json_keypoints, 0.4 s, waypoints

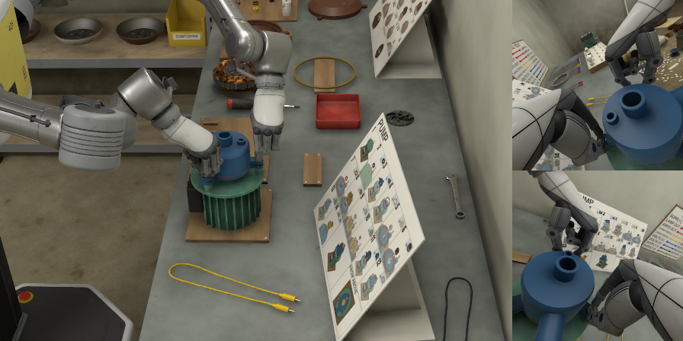R 556 -112 171, 5 12 -99, 91 -42 -1, 0, tips 17 38 134, 18 62 135, 7 47 75, -11 44 67. L 667 -48 171, -12 -1 -99, -10 99 0, 0, tips 17 -39 133, 17 -62 134, 7 -47 72, -11 -45 64. Base. Camera 799 -1568 1246, -7 80 -59, 100 6 -4
{"right": {"points": [550.7, -127.3, 289.6, 547.4, -108.3, 170.8, 565.6, -116.6, 170.6], "thumb": [16.6, 38.4, 133.8], "index": [18.2, 62.0, 134.8], "middle": [7.2, 47.2, 75.1], "ring": [-10.7, 43.9, 66.8]}, "left": {"points": [680.4, -47.1, 289.8, 665.5, -38.0, 170.7, 667.6, -57.9, 170.6], "thumb": [16.7, -39.0, 133.3], "index": [17.2, -62.4, 134.3], "middle": [6.9, -47.3, 72.0], "ring": [-10.7, -44.6, 63.9]}, "base": [0.0, 0.0, 0.000]}

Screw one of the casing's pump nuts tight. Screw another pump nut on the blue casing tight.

{"right": {"points": [543.2, -118.3, 289.7, 551.2, -102.3, 170.6, 560.6, -120.0, 170.6], "thumb": [17.1, 45.0, 132.3], "index": [18.8, 56.4, 133.2], "middle": [7.2, 47.2, 73.3], "ring": [-10.7, 43.8, 65.6]}, "left": {"points": [679.0, -57.4, 289.5, 672.1, -41.1, 170.4, 661.5, -58.1, 170.3], "thumb": [16.7, -44.0, 131.8], "index": [17.9, -57.7, 132.9], "middle": [7.0, -47.2, 70.8], "ring": [-10.7, -45.0, 62.8]}, "base": [-0.1, -0.7, 0.001]}
